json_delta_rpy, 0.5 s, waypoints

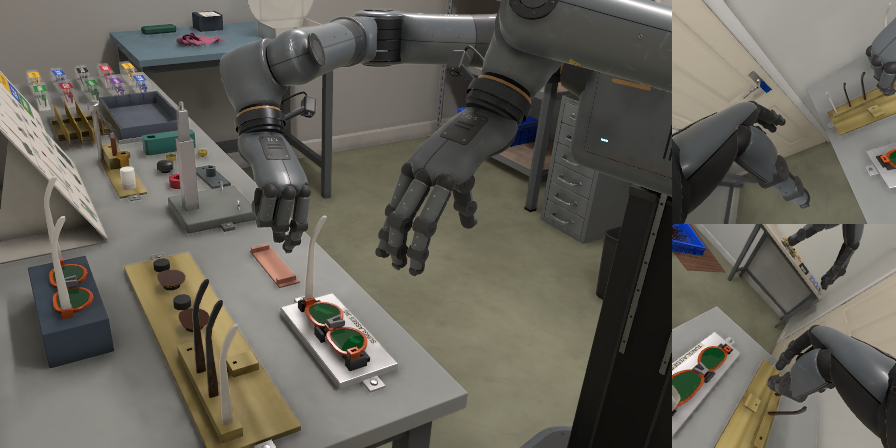R 622 -247 202, 16 -1 -99, 21 98 2, 2, tips 25 33 124, 25 62 125, 6 41 65, -13 38 59. L 583 -19 291, 0 0 -100, -100 0 0, 96, tips 17 13 122, 29 -106 123, 6 -107 125, -18 -107 121. Camera 1063 381 618, -58 -67 -46, -76 64 2

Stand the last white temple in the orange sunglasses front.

{"right": {"position": {"x": 140.7, "y": 82.4, "z": -5.6}, "rotation": {"roll": -0.8, "pitch": -0.6, "yaw": -0.9}, "thumb": {"thumb_x": -0.2, "thumb_y": -0.5, "thumb_z": -0.5}, "index": {"index_x": -0.1, "index_y": 0.3, "index_z": -0.8}, "middle": {"middle_x": 0.0, "middle_y": 0.3, "middle_z": 0.4}, "ring": {"ring_x": -0.1, "ring_y": 0.3, "ring_z": 0.8}}, "left": {"position": {"x": -0.7, "y": 0.2, "z": 0.3}}}
